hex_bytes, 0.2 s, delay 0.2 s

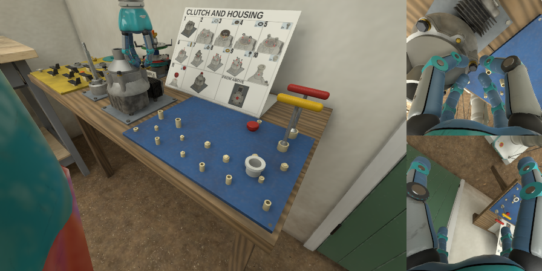R 394 -211 -61, 0 100 0, -68 0 73, 126, tips 0 -73 123, 72 0 123, 0 72 123, -72 0 123. L -175 143 539, -1 100 1, 62 0 78, 24, tips 0 19 124, 19 0 123, 0 -19 122, -17 0 123. Base. Head 47 37. Camera 1090, 0 61 79, 100 0 0

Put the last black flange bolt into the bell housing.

8008008008008008000008008008008008008008008008008008008007778137A77F27EC85391C80080080079B80081280083E818800800800800800800800800
